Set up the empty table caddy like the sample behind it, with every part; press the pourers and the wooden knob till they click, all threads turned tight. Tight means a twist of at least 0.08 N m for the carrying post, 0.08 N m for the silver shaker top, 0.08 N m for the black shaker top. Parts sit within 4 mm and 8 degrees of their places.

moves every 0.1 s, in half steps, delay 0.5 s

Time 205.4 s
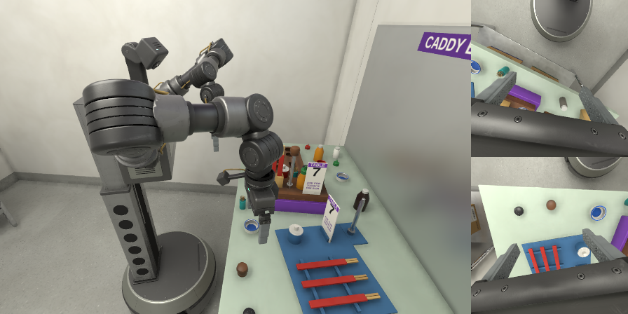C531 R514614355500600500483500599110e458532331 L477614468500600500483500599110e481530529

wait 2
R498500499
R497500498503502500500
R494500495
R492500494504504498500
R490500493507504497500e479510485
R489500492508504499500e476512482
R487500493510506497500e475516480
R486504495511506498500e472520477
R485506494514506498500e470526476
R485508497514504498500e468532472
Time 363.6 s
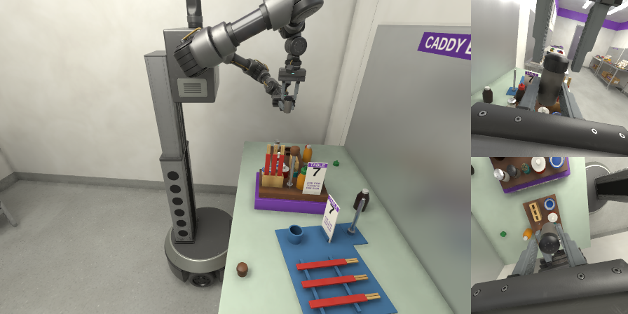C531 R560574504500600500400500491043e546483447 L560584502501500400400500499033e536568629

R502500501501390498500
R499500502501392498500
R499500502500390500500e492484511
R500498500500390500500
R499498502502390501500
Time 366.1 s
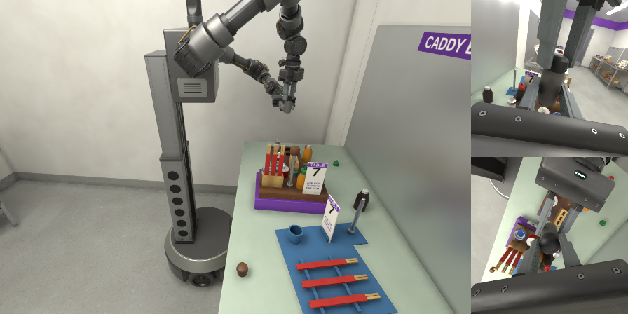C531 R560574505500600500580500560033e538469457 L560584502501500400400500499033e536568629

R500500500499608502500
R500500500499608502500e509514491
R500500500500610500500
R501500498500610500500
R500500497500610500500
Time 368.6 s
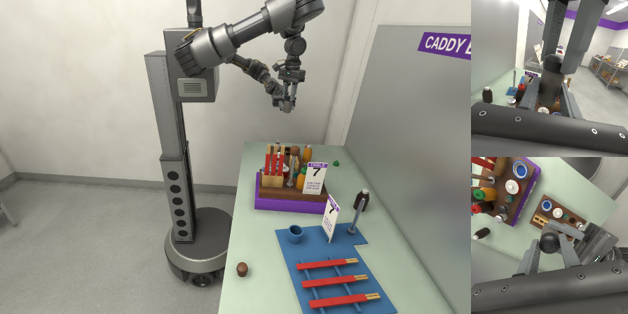C531 R559575504500600500452500588034e548488447 L560584502500500400400500500033e536567629

L500498500500498500527
hold
hold
hold
hold
hold
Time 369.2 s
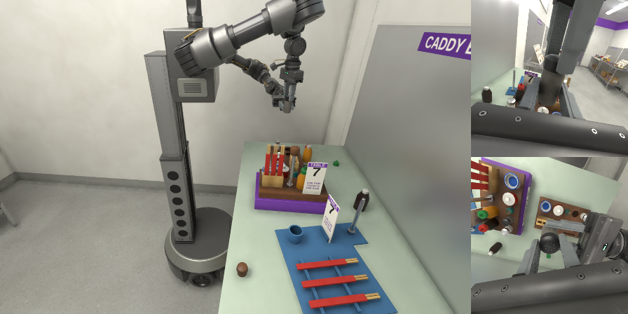C531 R559575504500600500461500592033e549488446 L560584502500500400400500500033e537567629

L500500503
L498500516
L499500532
L498500548
L497500555
L498500548
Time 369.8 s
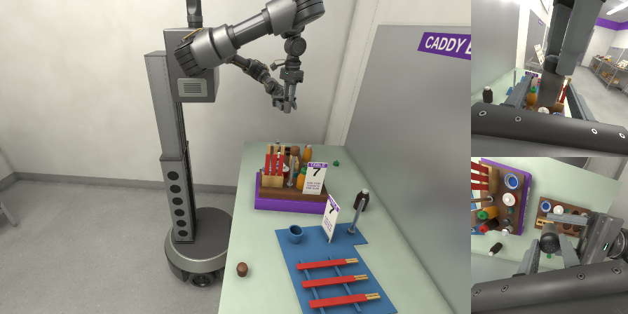C531 R559575504500600500462500592033e549488446 L560584502501500400400500499060e536567629

R498502499 L498498533
R497514488500496500500 L497494528510500497500
R492532474500492500500e502514480 L496488529522500494500
R488556459500488500500e506530467 L491480543534502490500
R483574448500484500500e510548458 L487476559545504486500
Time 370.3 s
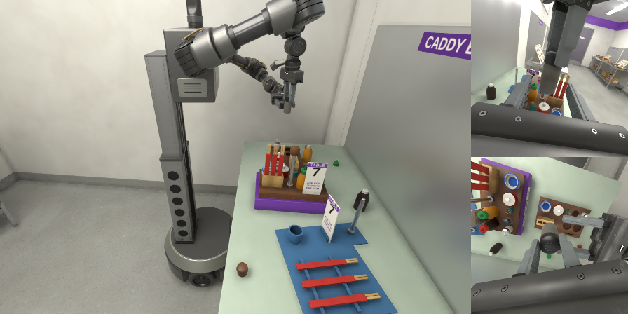C531 R559575504500600500461500592033e549488446 L560584511501500400400500499060e533566637

R481588442500480500500e511560451 L483474572552504483500
R479594440500478500500e508564451 L481472580555506483500
R479598438500478500500e505568449 L482472583556510484500
R479596438500478500500e501570451 L482472583559512486500
R481586442500480500500e496564450 L483470584558512488500
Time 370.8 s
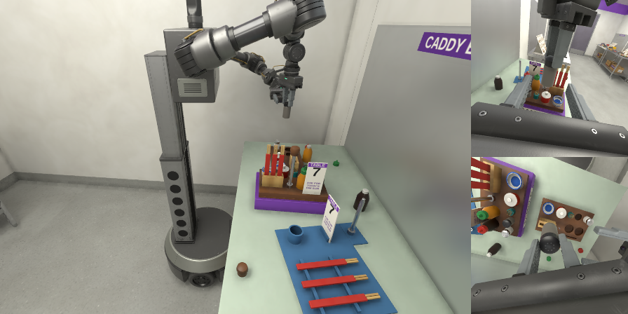C531 R557584498500600500455500589033e550495440 L558581523501519402400506500060e531549649

R484576451500482500500e495556459 L482468586558514488500
R489554465500488500500 L481468588559516491500
R492536480500492500500 L482466590559518491500e491390471
R495518489 L480464592559518493500e491392461
L482464590558518495500e491402454
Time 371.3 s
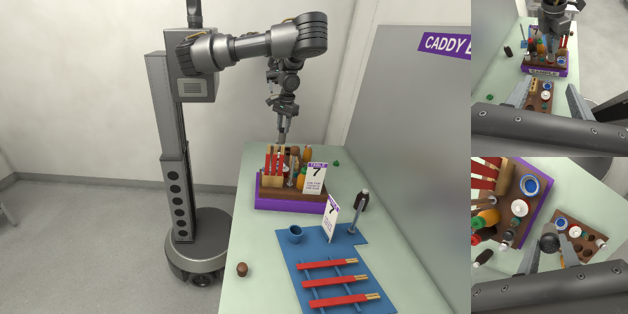C531 R553608483500600500439500579033e551510429 L554574543501560420402517512060e529523655

L483466582554518497500e494416454
L484470573548516498500e491422451
L490480555537512500500e490436459
L494488535523508502500e492456470
L497494518512504501500
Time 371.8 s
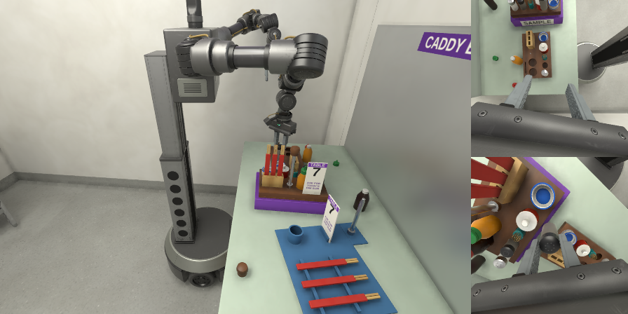C531 R550621475500600500431500573033e550521422 L549565567500592462407515535060e525494651

hold
hold
hold
L498500499
hold
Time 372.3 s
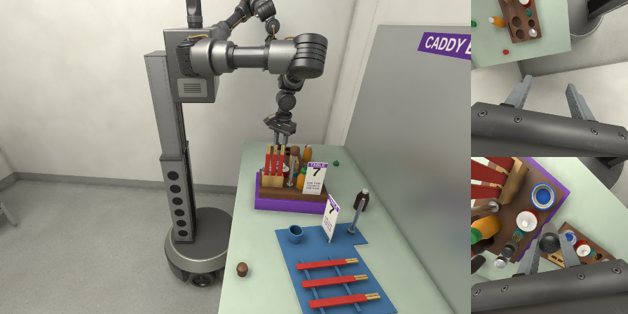C531 R550621474500600500431500573033e550521422 L546559584500600499413500549060e522475641

B500500506
B500500517
B500500531
R501498506 L498500506 B500500542
R500498507 B500500551
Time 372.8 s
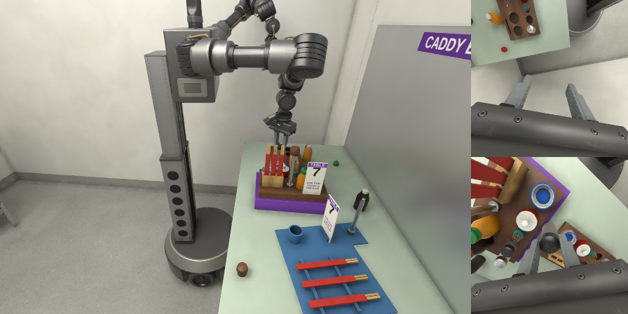C531 R550621475500600500431500573033e550521422 L546559585500600500413500550060e522475640

B500500559
R499498502500498500500 B500500566
L497500500 B500500572
B500500576
R499500502 B500500577
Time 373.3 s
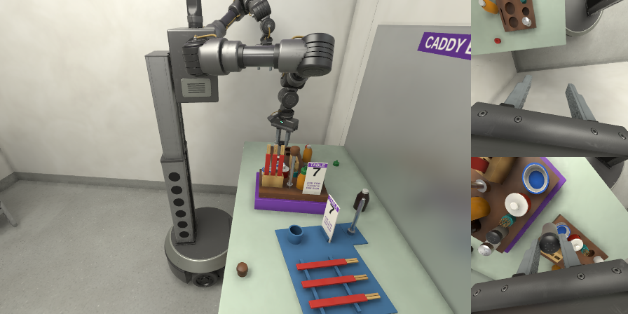C531 R555621488500600500423500563033e562521437 L537559597500600500408500538060e507475649

B500500576
B500500572
B500500568
B500500562
B500500553
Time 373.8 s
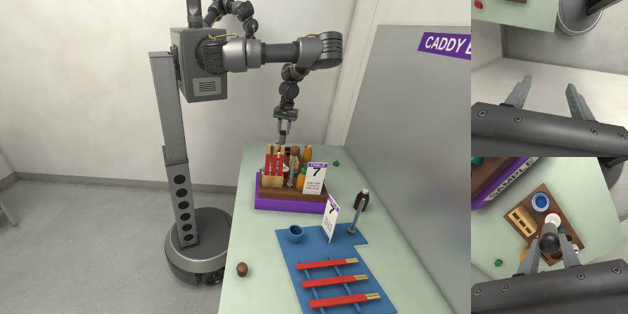C531 R561621517499600500409500542033e578521464 L517559617500600500401500515060e478475660

B500500542
R501500496 B500500531
L504498498 B500500520
hold
L505500496
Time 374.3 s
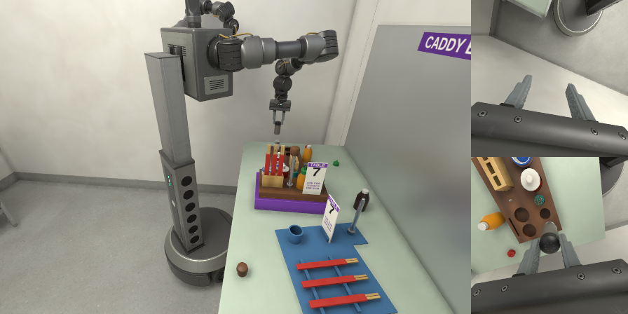C531 R558621547500600500401500517033e589521502 L490559633500600500401500489060e441475664

L502500497
hold
R500498500
hold
hold
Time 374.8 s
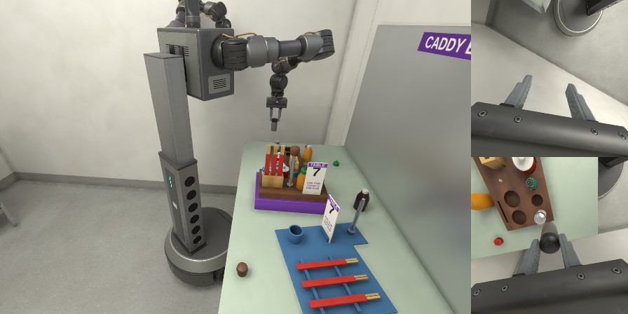C531 R556621556500600500400500509033e590521517 L481559636500600500402500480060e426475663

hold
hold
R505504484
R510510465
R515522449
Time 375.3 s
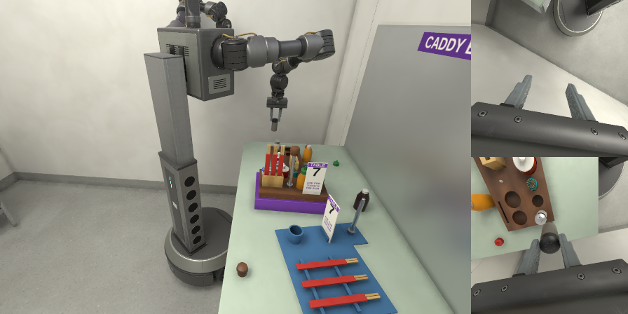C531 R556621556500600500400500509033e590521516 L481559636500600500402500481060e426475663

R516534440
R514554451500498500500
R511574468
R506582482e500558490
R503576490e497550498
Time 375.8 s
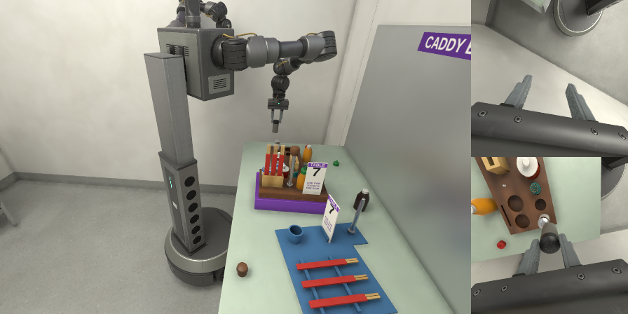C531 R558624550500600500400500509033e592523510 L481559636500600500402500481060e426475663

R502556494
R502536494
R501518496
hold
hold
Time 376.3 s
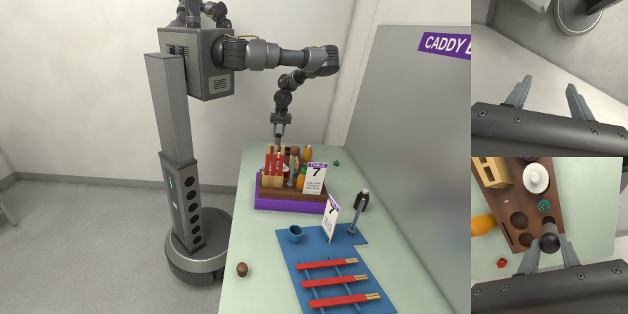C531 R561641541499600500400500508033e594534504 L481559636500600500402500481060e426475663

hold
hold
hold
R498498499
hold
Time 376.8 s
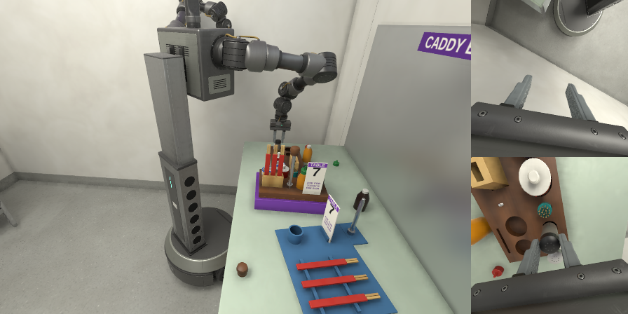C531 R561648540500600500400500508033e593541503 L481559636500600500402500481060e426475663

hold
hold
R500502500
R500504500
R500508500
R500510500
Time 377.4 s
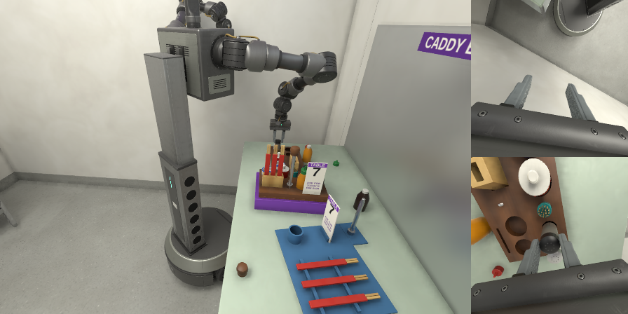C531 R561647540500600500400500508033e593541503 L481559636500600500402500481060e426475663

R500510500e498514496
R500510500e499516492
R498510499e497518493
R498512499e497518493
R500512500e496518495
R500510500
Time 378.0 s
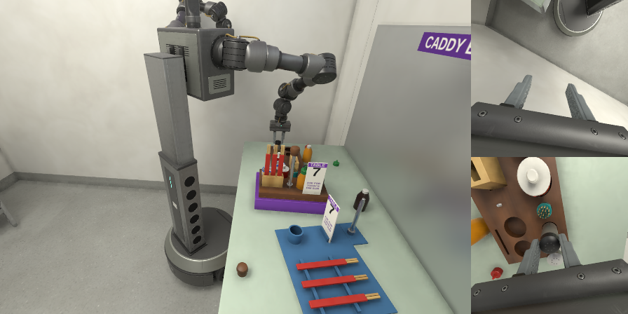C531 R561650540500600500400500508033e592543503 L481559636500600500402500481060e426475663

R500510500
R500510500501500498500
hold
hold
R500500500
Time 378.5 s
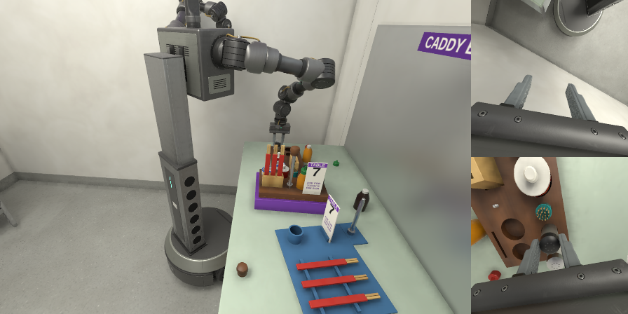C531 R561653540500600500400500508033e592547501 L481559636500600500402500481060e426475663

hold
hold
R500500500500500500510
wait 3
R500496500
R500482500
R500468500
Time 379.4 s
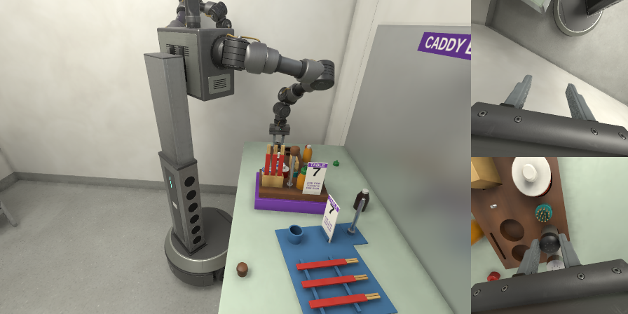C531 R561654540500600500400500508033e592548501 L481559636500600500402500481060e426475663

R503456502
R513452507
R531472515
R551496525e502482504
R576512535
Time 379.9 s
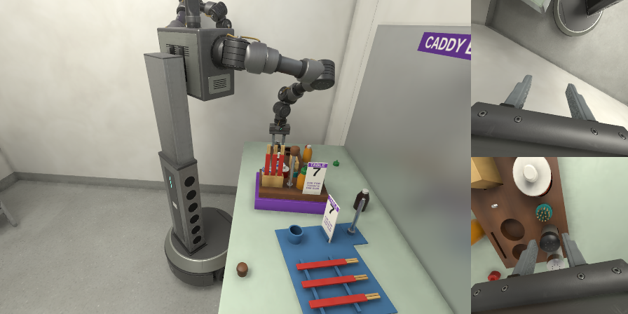C531 R561652540500600500400500508043e592546501 L481559636500600500402500481060e426475663

R594522544
R599530547
R604534548e490516542
R604536548e485520551
R602536547e480528562
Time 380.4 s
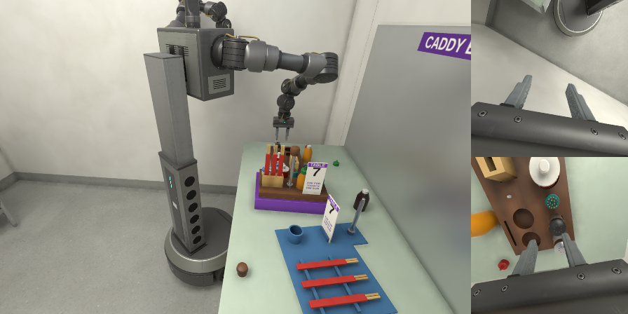C531 R567645544500600500400500508043e593540500 L481559636500600500402500481060e426475663

R592534544
R581530539
R557526527
R535518516500502497500
R517510507
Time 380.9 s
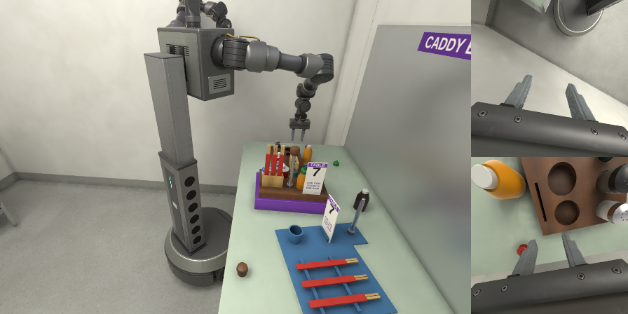C531 R594653556500600500400500508043e591543509 L481559636500600500402500481060e427475663

hold
R500500500
R500500500500500500500
hold
R500500500
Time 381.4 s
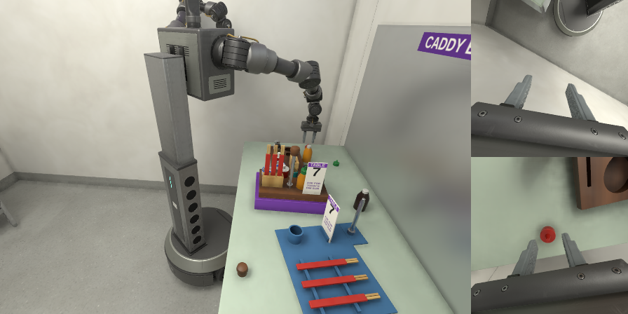C531 R614660565500600500400500509043e583553525 L481559636500600500402500481060e426475663

R500502500500500500487
R499514502
R498526503
R499530502
R500528500
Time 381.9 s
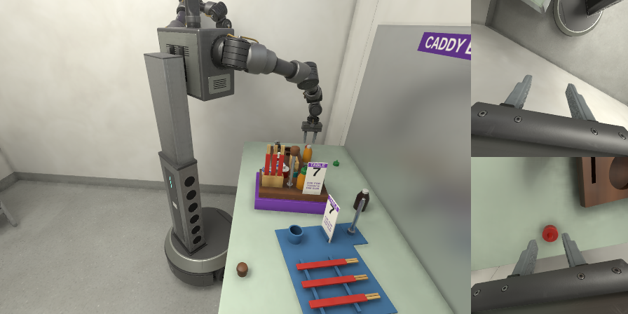C531 R614660565500600500400500509043e583553526 L481559636500600500402500481060e426475663

R500516500
hold
hold
hold
hold
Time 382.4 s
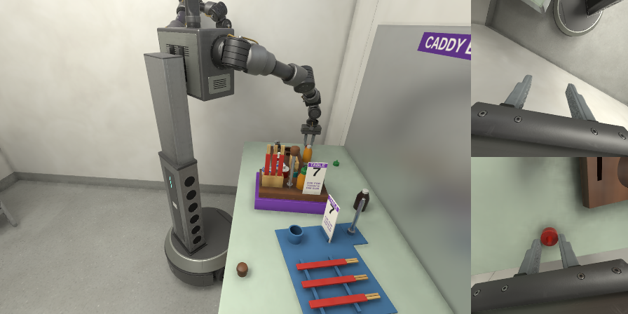C531 R614666566500600500400500509030e579559529 L481559636500600500402500481060e426475663

R500502500500500500470
hold
hold
R500502500
hold
